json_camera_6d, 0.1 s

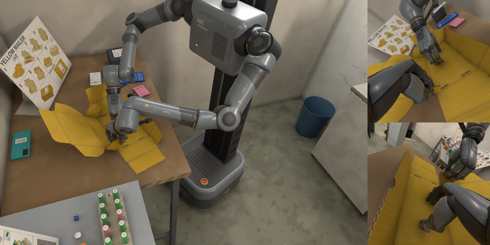R -288 -5 1265, -5 69 72, 19 71 -68, 53, tips 17 12 123, 27 81 125, 6 82 124, -13 41 66. L -261 71 1125, -9 72 69, 64 57 -51, 0, tips 16 -36 122, 24 -49 122, 6 -53 124, -13 -56 121. Base. Camera 1743, 5 -69 -72
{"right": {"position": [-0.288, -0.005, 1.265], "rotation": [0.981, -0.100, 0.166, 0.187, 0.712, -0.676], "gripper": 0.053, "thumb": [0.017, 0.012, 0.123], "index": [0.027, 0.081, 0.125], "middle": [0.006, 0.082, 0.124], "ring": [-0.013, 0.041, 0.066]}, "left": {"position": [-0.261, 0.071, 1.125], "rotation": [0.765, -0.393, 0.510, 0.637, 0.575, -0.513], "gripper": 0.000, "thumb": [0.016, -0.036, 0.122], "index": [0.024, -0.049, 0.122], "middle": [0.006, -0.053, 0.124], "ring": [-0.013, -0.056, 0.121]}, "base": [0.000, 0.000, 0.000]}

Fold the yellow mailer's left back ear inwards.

{"right": {"position": [-0.290, 0.009, 1.286], "rotation": [0.982, -0.110, 0.156, 0.188, 0.698, -0.691], "gripper": 0.037, "thumb": [0.017, 0.019, 0.124], "index": [0.027, 0.081, 0.125], "middle": [0.006, 0.080, 0.125], "ring": [-0.014, 0.041, 0.067]}, "left": {"position": [-0.260, 0.073, 1.128], "rotation": [0.761, -0.370, 0.533, 0.637, 0.583, -0.504], "gripper": 0.000, "thumb": [0.020, -0.061, 0.112], "index": [0.023, -0.038, 0.116], "middle": [0.006, -0.041, 0.118], "ring": [-0.012, -0.049, 0.118]}, "base": [0.000, 0.000, 0.000]}
